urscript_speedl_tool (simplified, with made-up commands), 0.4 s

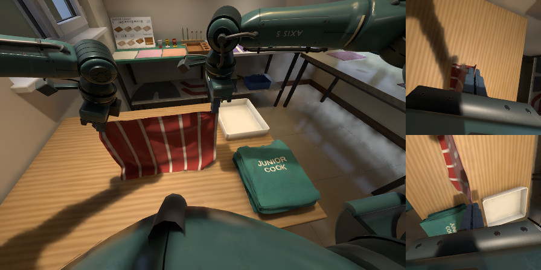R 37 266 372, -2 98 17, -16 -17 97, 2. L -297 289 312, -45 89 10, -11 -17 98, 2. Base. Head -10 46. Camera 1316, 0 72 69, 100 0 0

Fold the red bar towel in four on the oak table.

right: speedl(in_tool([0.000, 0.007, -0.004, -0.01, 0.00, 0.00]), a=5)
right: rq_move(254)
left: speedl(in_tool([0.003, 0.007, -0.006, -0.01, 0.00, -0.01]), a=5)
left: rq_move(253)
set_base([0.000, 0.000, 0.000])
set_head([0.00, 0.00])
